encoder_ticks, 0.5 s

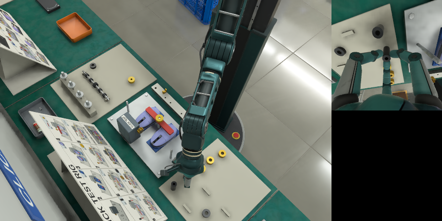R joints -14 11 73 12 -46 160, 489 120 46, 0 0 -100, -88 -47 0, 19, tips 0 -19 151, 15 8 150, -15 8 150. Torso joints 838. Base. Camera 825 213 1051, -44 -25 -86, -54 84 3
1887,2174,2882,2189,1525,3872,19,0,-19,151,15,8,150,-15,8,150,838,0,0,2048

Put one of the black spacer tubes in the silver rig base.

1888,2175,2871,2192,1536,3868,24,0,-18,153,17,10,152,-16,9,153,838,0,0,2048
